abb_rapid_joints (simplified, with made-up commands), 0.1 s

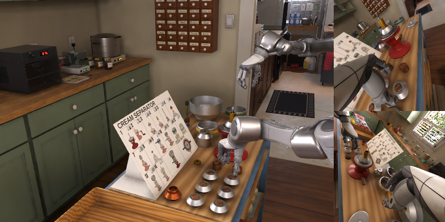R joints 45 68 -45 140 59 -69 40, 522 -188 267, 0 0 -100, 76 65 0, 30, tips 15 28 134, 26 74 135, 7 74 136, -11 43 71. L joints 21 77 -52 129 53 -36 11, 483 280 85, 0 -1 -100, -64 76 -1, 68, tips 12 -9 134, 26 -93 136, 7 -93 135, -11 -43 71. Torso joints 808. Base. Camera 267 1254 679, 41 -84 -35, -90 -43 -2
T_ROB_R: MoveAbsJ [45.3,67.6,-44.8,140.5,58.6,-69.3,39.8], v10, fine, tool0;
T_ROB_R: g_MoveTo 29.9;
T_ROB_R: Set_thumb [14.8,27.7,134.4];
T_ROB_R: Set_index [26.0,74.0,135.2];
T_ROB_R: Set_middle [6.6,73.7,135.5];
T_ROB_R: Set_ring [-10.8,43.4,71.2];
T_ROB_L: MoveAbsJ [20.7,76.5,-51.9,128.7,53.3,-36.2,11.3], v10, fine, tool0;
T_ROB_L: g_MoveTo 68.0;
T_ROB_L: Set_thumb [11.7,-8.6,133.9];
T_ROB_L: Set_index [25.8,-92.8,135.6];
T_ROB_L: Set_middle [6.8,-92.9,135.4];
T_ROB_L: Set_ring [-10.8,-43.0,70.8];
Set_torso [807.5];
Set_base [0.0,0.0,0.0];

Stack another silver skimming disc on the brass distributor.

T_ROB_R: g_MoveTo 30.0;
T_ROB_R: Set_thumb [14.9,28.1,134.5];
T_ROB_R: Set_index [26.0,74.1,135.3];
T_ROB_R: Set_middle [7.0,74.3,135.0];
T_ROB_R: Set_ring [-10.8,43.7,70.5];
T_ROB_L: MoveAbsJ [19.7,76.7,-52.3,127.6,53.4,-34.4,10.0], v150, fine, tool0;
T_ROB_L: g_MoveTo 68.4;
T_ROB_L: Set_thumb [11.5,-7.8,134.0];
T_ROB_L: Set_index [25.8,-93.2,135.6];
T_ROB_L: Set_middle [6.8,-93.0,135.5];
T_ROB_L: Set_ring [-10.9,-43.6,70.6];
Set_base [0.0,0.2,0.0];
